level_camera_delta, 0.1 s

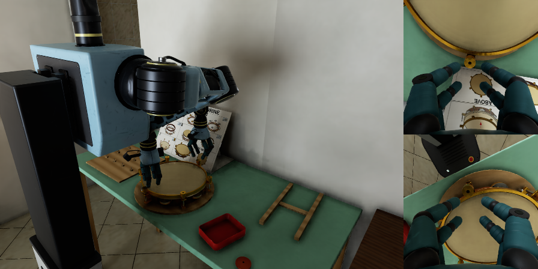R -191 545 872, 0 100 0, -42 0 91, 32, tips 18 -24 131, 19 24 131, -19 23 131, -19 -23 131. L -7 547 1094, 0 100 0, -85 0 53, 31, tips 19 24 131, 19 -24 131, -19 -23 131, -19 24 131. Base. Camera 651, 0 38 92, 100 0 0

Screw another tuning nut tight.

R491508497500475500499t500500500i500500500m500500500r500500500 L503516501501496500499t500500500i500499500m500500500r500500500 B500500500
